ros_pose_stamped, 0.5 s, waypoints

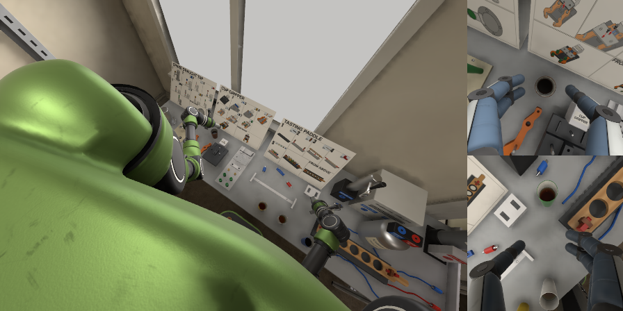R 415 -255 142, 25 -22 -94, -65 -76 0, 63, tips 0 -41 146, 12 40 147, -12 39 146. L 537 525 134, 43 16 -89, 34 -94 0, 64, tips 0 41 146, 12 -40 147, -12 -39 147. Base. Camera 84 37 990, 37 25 -89, 57 -82 0
right_pose: {position: {x: 0.4150, y: -0.2549, z: 0.1415}, orientation: {x: 0.924, y: -0.344, z: 0.158, w: 0.059}}
right_gripper: {position: 0.0633}
right_thumb: {thumb_x: 0.0000, thumb_y: -0.0407, thumb_z: 0.1457}
right_index: {index_x: 0.0115, index_y: 0.0399, index_z: 0.1465}
right_middle: {middle_x: -0.0115, middle_y: 0.0395, middle_z: 0.1465}
left_pose: {position: {x: 0.5372, y: 0.5247, z: 0.1337}, orientation: {x: -0.958, y: -0.168, z: -0.230, w: 0.042}}
left_gripper: {position: 0.0637}
left_thumb: {thumb_x: 0.0000, thumb_y: 0.0411, thumb_z: 0.1457}
left_index: {index_x: 0.0115, index_y: -0.0399, index_z: 0.1468}
left_middle: {middle_x: -0.0115, middle_y: -0.0394, middle_z: 0.1469}
base: {forward: 0.0000, left: 0.0000, turn_left: 0.000}

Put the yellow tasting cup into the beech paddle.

right_pose: {position: {x: 0.3209, y: -0.0692, z: 0.1584}, orientation: {x: 0.965, y: -0.146, z: 0.216, w: 0.028}}
right_gripper: {position: 0.0638}
right_thumb: {thumb_x: 0.0000, thumb_y: -0.0413, thumb_z: 0.1456}
right_index: {index_x: 0.0115, index_y: 0.0402, index_z: 0.1466}
right_middle: {middle_x: -0.0115, middle_y: 0.0398, middle_z: 0.1465}
left_pose: {position: {x: 0.5372, y: 0.5246, z: 0.1338}, orientation: {x: -0.958, y: -0.168, z: -0.231, w: 0.042}}
left_gripper: {position: 0.0640}
left_thumb: {thumb_x: 0.0000, thumb_y: 0.0414, thumb_z: 0.1457}
left_middle: {middle_x: -0.0115, middle_y: -0.0395, middle_z: 0.1469}
base: {forward: 0.0000, left: 0.0002, turn_left: 0.000}
